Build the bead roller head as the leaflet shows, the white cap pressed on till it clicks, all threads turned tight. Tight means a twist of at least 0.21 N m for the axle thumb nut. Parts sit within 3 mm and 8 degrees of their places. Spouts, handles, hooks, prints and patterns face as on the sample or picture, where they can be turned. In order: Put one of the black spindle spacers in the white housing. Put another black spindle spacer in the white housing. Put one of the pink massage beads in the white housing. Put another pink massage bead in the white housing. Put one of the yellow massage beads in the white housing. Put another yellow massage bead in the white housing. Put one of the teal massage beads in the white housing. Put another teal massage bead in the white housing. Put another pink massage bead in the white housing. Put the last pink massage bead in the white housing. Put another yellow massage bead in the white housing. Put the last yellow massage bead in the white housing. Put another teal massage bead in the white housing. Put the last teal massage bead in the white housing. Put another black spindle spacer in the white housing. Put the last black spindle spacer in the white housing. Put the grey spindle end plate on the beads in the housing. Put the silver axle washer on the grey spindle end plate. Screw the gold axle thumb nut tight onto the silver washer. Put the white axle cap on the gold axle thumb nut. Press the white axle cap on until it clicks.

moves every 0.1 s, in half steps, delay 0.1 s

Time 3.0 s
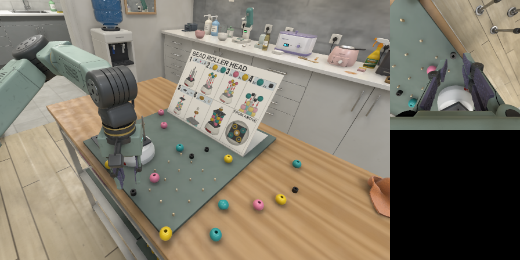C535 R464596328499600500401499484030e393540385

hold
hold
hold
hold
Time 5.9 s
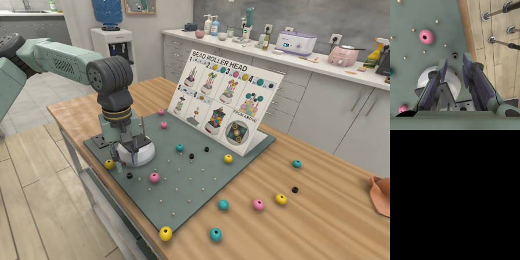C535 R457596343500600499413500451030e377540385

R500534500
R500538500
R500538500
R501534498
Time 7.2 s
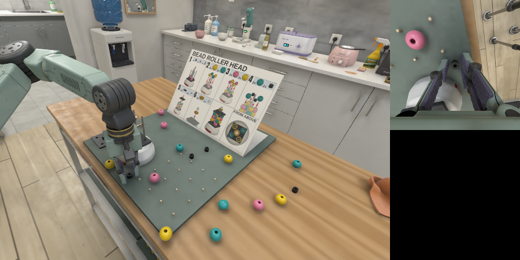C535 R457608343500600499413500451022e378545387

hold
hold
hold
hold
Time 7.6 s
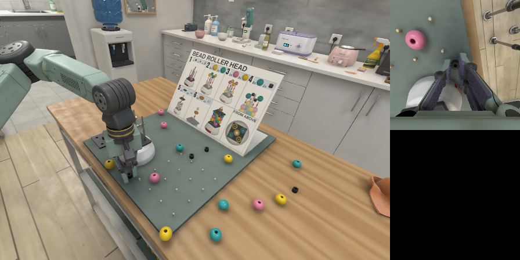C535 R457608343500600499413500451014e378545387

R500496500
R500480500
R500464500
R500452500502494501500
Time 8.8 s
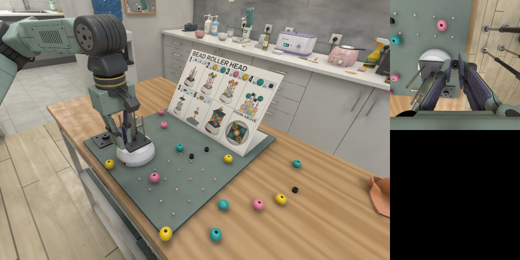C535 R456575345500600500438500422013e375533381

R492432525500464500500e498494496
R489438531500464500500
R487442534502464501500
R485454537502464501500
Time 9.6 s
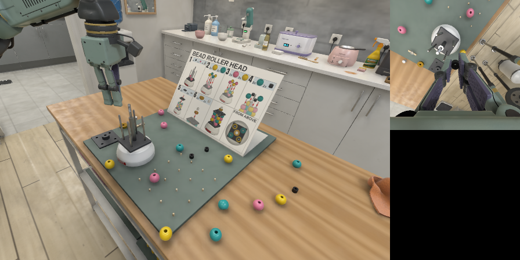C535 R450555362500600500486500401013e367525376

R485508537502480501500
R492506521500488500500
R498502508500496500500
hold
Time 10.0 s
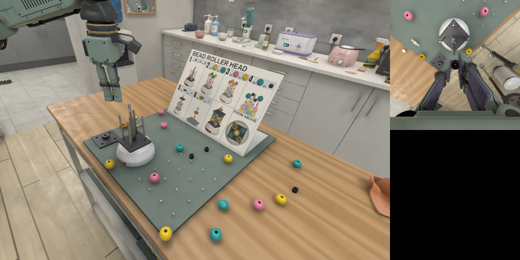C535 R447557368500600500499500400013e362526375

hold
R500520500
R502540501
R502550501
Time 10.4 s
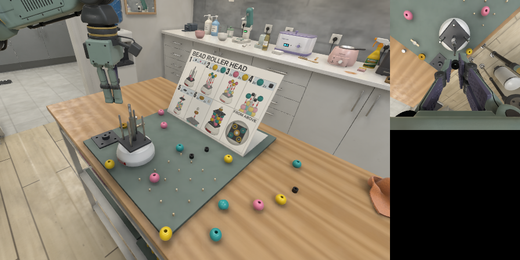C535 R447559368500600500499500400013e362526375

R502550501
R500540500
R500532500
R500532500
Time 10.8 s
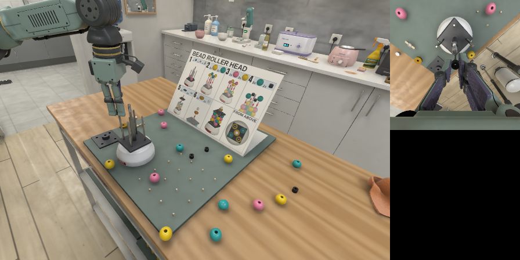C535 R447569369500600500499500400013e361531377

R500540500
R500550500
R500556500
R500558500
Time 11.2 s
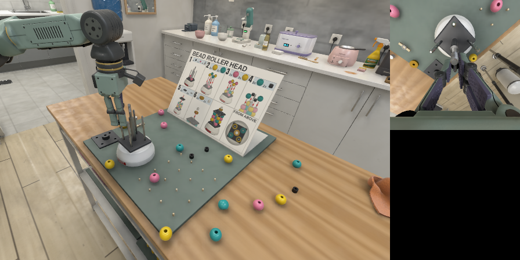C535 R447579369500600500499500400013e360534378

R500556500
R500548500
R500538500
R500522500
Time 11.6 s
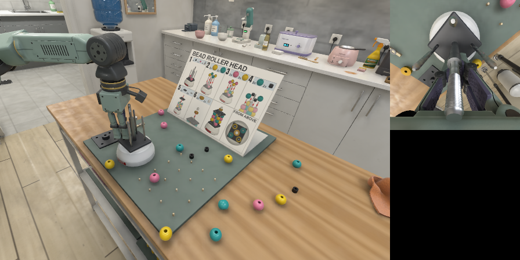C535 R448590369500600500499500400013e359539380

hold
hold
hold
R500500500500500500515
hold
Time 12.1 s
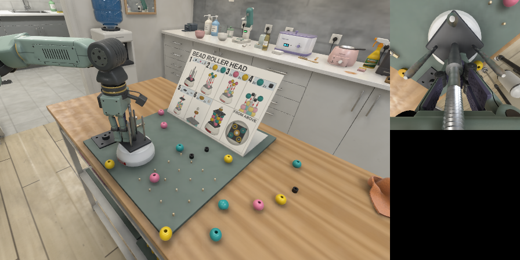C535 R448592369500600500499500400013e359540381

hold
hold
hold
hold
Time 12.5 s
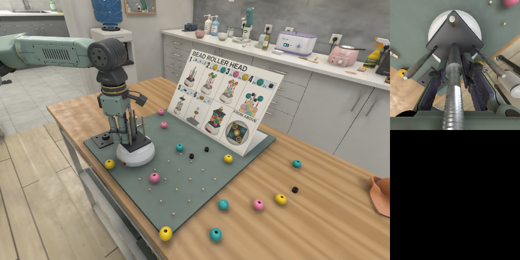C535 R448592369500600500499500400028e359540381

R500488500
R500466500
R500440500
R500416500
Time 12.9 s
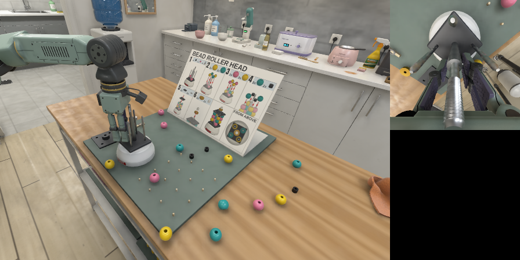C535 R448589369500600500499500400028e359539380

R500400500
R500394500
R509394501500502500500
R522404502500508500500
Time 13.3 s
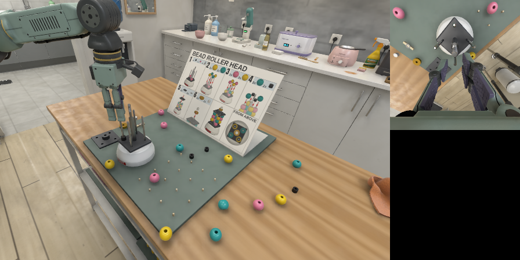C535 R447568369500600500499500400028e361531377

R548428506500518500500
R578470510500530500500
R597502514502536501500
R597520514502538501500
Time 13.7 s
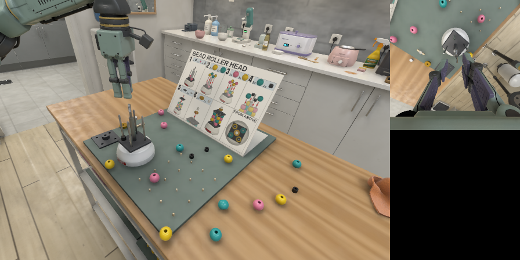C535 R457553370501600500486500401028e373525376

R591534512500538500500
R584550511501540498500
R580562511501540498500
R578570510501538498500
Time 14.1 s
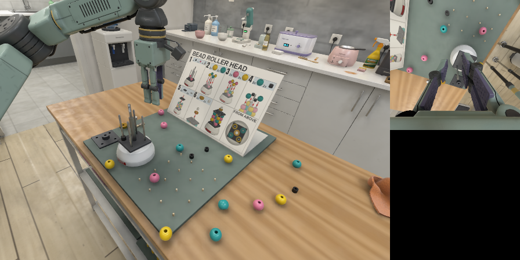C535 R477559373500600500459499409028e393529380

R576572509501538498500
R578574510501540498500
R578574510501540498500
R575574510501538498500
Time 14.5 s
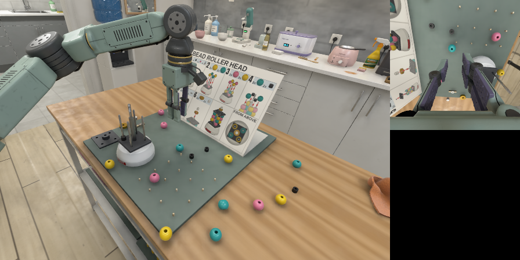C535 R494574375499600499434499425028e407538382

R575572510501538498500
R575572510501538498500
R565562509503532499500
R548548506503524499500
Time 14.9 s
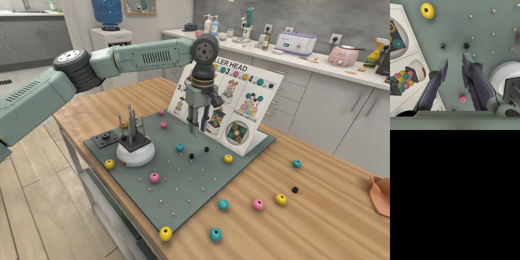C535 R510589377499600499416499446028e422547380

R528528503501516498500
R513514501
R504504500
hold
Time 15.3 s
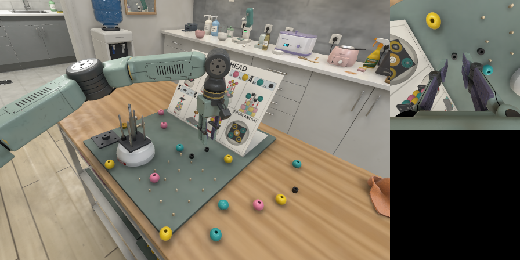C535 R517596378499600500410499457028e428551378

hold
R499516502
R499534502
R499540502
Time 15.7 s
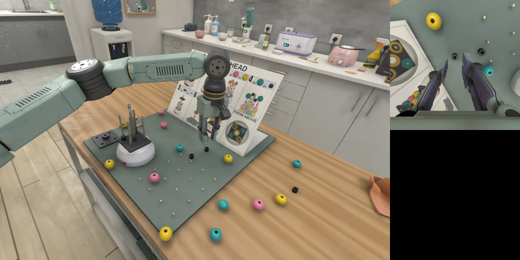C535 R517597378500600500410500457028e428552378

R499538502
R500536500
R500530500
R500518500
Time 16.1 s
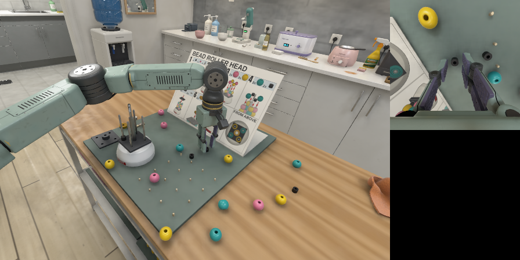C535 R517605378500600500410500457028e427556379

hold
hold
R500498500500500500479
hold
hold
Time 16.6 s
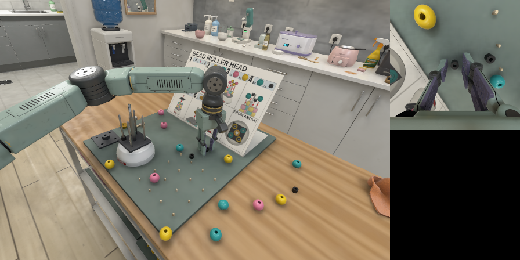C535 R517608378500600500410500457028e427557380

hold
hold
hold
hold
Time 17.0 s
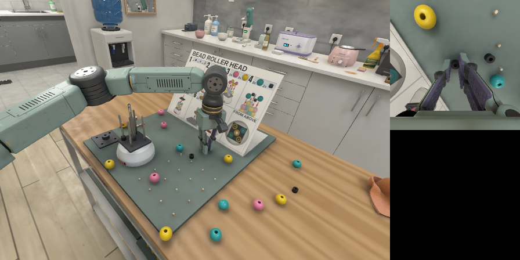C535 R517607378500600500410500457014e427557380

hold
R499498502
R497482501500504500500
R494462499500508500500
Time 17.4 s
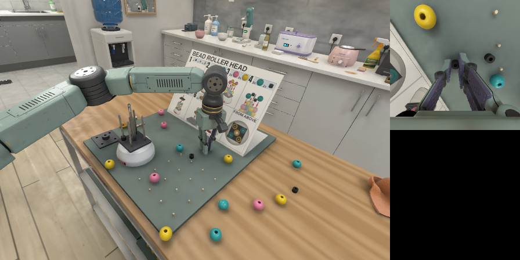C535 R517607378500600500410500457013e427557380

R483452497500518500500
R473452495500528500500
R466458494500534500500
R464462494500538500500
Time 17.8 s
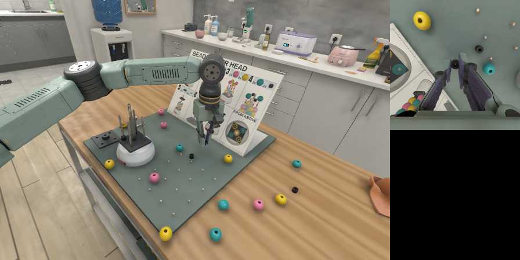C535 R513598377500600500405500469013e424552380

R465466493499538502500
R465464493499538502500
R464464494499538502500
R464464494500538500500
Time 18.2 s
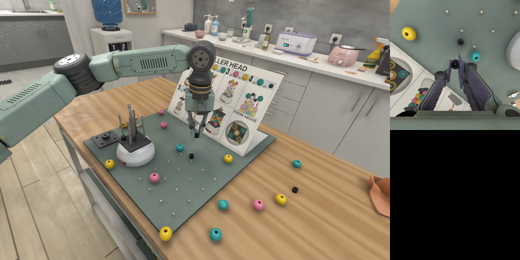C535 R505590376500600500400500497013e417549382

R464466494500536500500
R465466493499538502500
R464464494499538502500e469474500
R465466495500538500500e467464497
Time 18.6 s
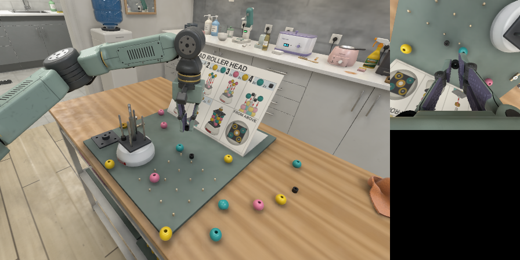C535 R497582374500600500403500526013e411547384

R465464493500538500500
R464464494499538502500
R464464494499538502500
R464466494500538500500
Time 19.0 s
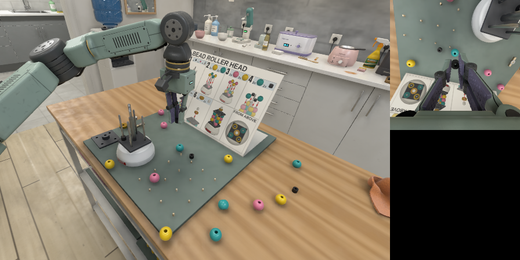C535 R489575373500600500415500552013e404541383

R465466493500538500500
R465466493499536502500
R464464494499538502500e469472493
R464464494500538500500e466466491
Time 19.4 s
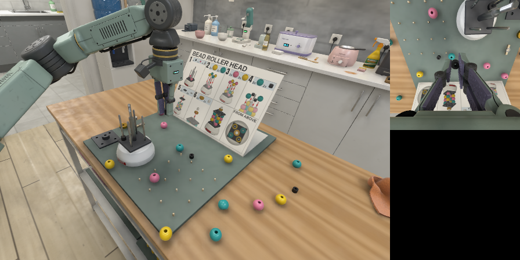C535 R482567372500600500433500574013e399540384

R464466494500536500500e473482495
R464470494499538502500
R462474493499538502500
R460480492500536500500
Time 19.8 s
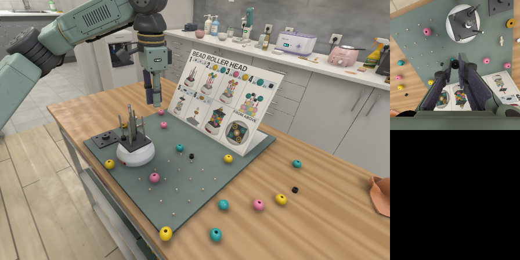C535 R474560371500600500457500590013e392536383

R459488494500534500500
R465494495499530502500e473504502
R479498497499516502500
hold
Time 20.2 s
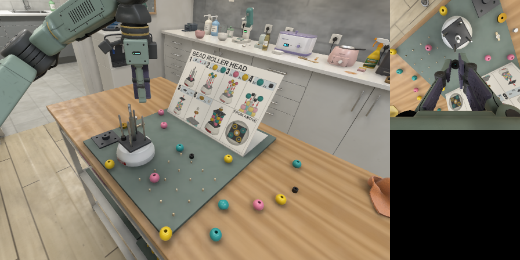C535 R465557369500600500481500598013e386537384

hold
hold
R500518500
R500538500
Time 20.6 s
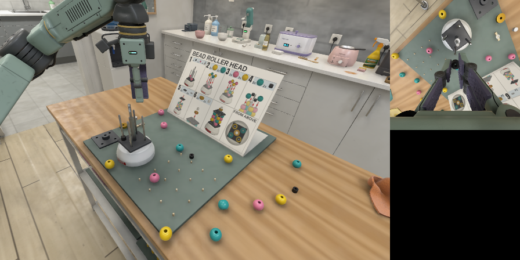C535 R464556369500600500483500599013e386537384

R500550500e484510504
R501550498e476494497
R501540498e480496498
R500530500
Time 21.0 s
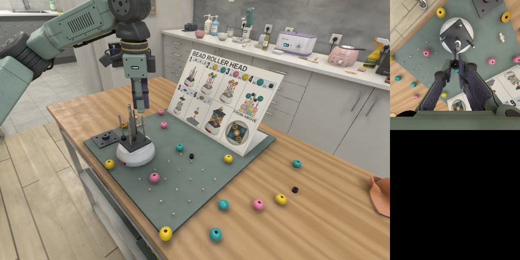C535 R464566369499600500483500599013e382539385

R499534502
R499540502
R500548500
R503556499
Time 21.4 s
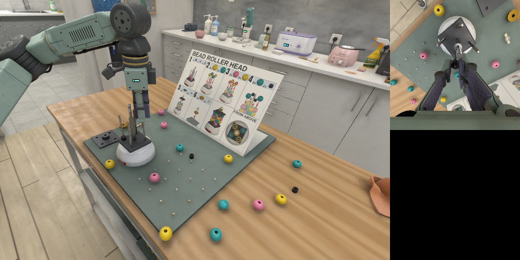C535 R464574369500600500483500599013e380542386

R500558500
R500558500
R500548500
R500538500
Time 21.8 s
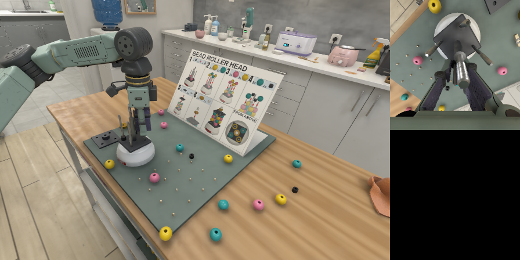C535 R464586369500600500483500599013e379548388

R500522500
hold
hold
hold
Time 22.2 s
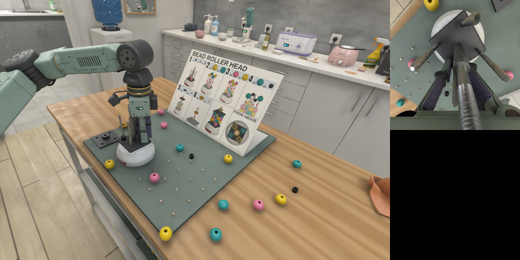C535 R464592369500600500483500599013e379551388

R500500500500500500515
hold
hold
hold
hold
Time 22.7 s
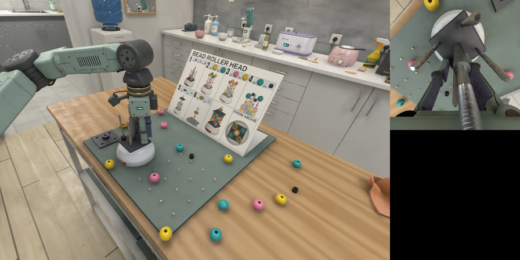C535 R464592369500600500483500599026e379551388

hold
R500488500
R500466500
R500440500
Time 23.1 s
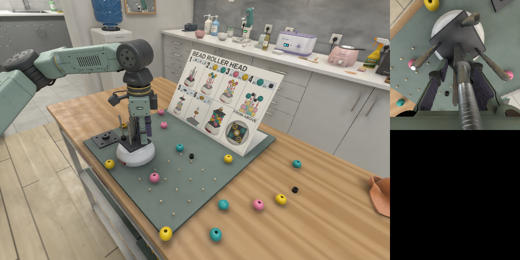C535 R464591369500600499483500599028e379551388

R500416500
R500400500e513444482
R500392500
R511406493
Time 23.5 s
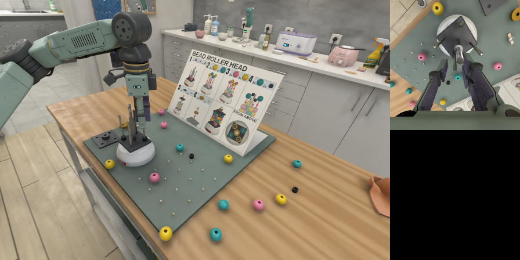C535 R464574369500600499483501599028e381542386

R535428481502496501500
R561464469502490501500
R579508459500488500500
R585538456500486500500
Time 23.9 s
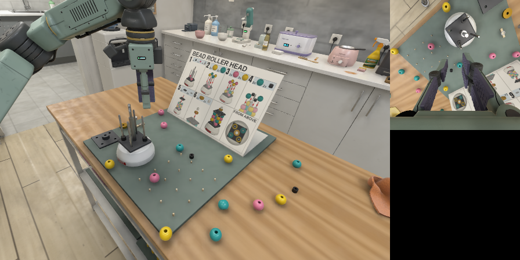C535 R472558365500600500480500598028e390532382

R586546454500486500500e574498486
R589548453501486498500
R588548455501484498500
R588550455499484497500
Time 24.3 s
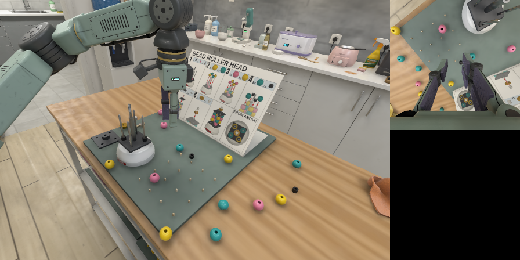C535 R490567355499600500470500595028e407532378

R589550453499486497500
R587548452501486498500
R586548454501486498500
R586548454501486498500
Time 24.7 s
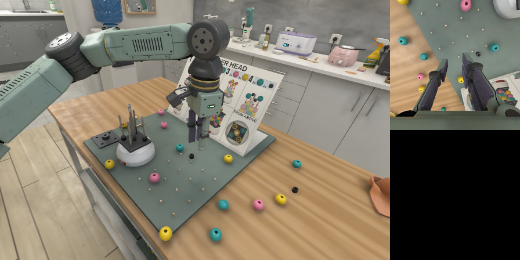C535 R509577345499600500459500591028e426535372

R588550455499484497500
R589550453499484497500
R588548455501486498500
R587548457501486498500
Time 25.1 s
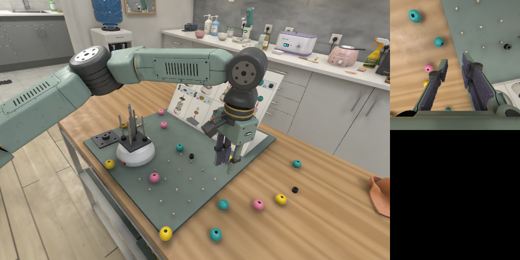C535 R528587335499600500449500586028e444541362

R584546457501486498500
R571540463501488498500
R551530473501492498500
R533520485501494498500
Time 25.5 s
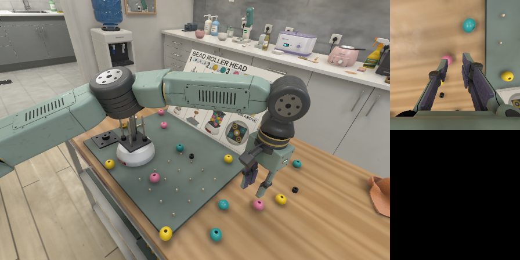C535 R546596326499600500441499581028e459548347

R513510494
hold
hold
hold
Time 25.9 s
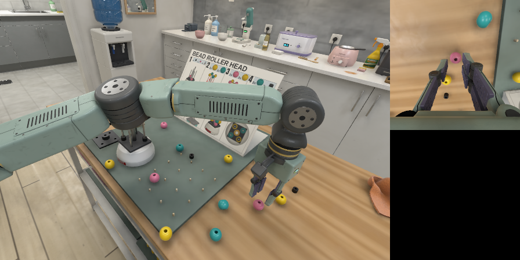C535 R550599323499600500439499579028e463550342

hold
R501514503498500499515
R502528504
R501536503500500500500
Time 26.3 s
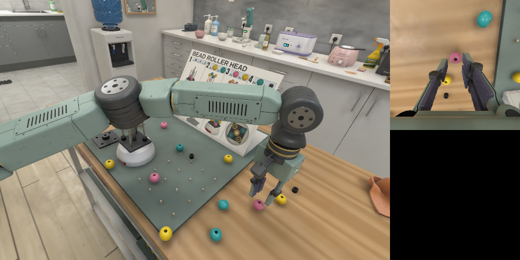C535 R550600324500600500439500579030e462550343

R500536500
R500532500
R502528501
R500516500
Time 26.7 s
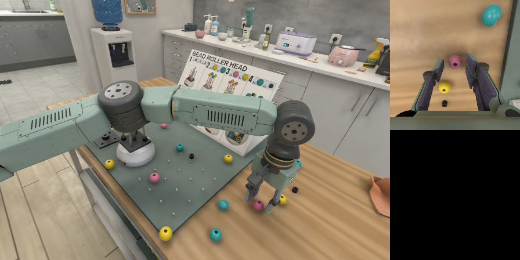C535 R550607324500600500439500579043e462554344

hold
hold
hold
R500500500500500500475
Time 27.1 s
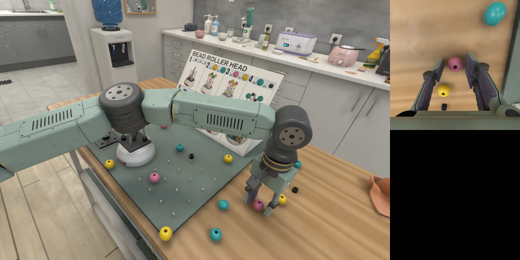C535 R550609324500600500439500579043e462554345

hold
hold
hold
hold
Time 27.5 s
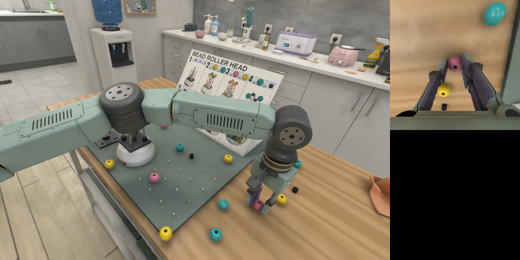C535 R550609324500600500439500579027e462554345

hold
hold
hold
R499498502
